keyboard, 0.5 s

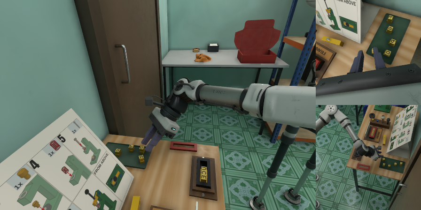R -61 398 425, -61 74 -27, -41 -1 91, 26. Base. Camera 491, -3 50 87, 100 6 0

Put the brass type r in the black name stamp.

> a15 f31 w5 k1 e4 j1
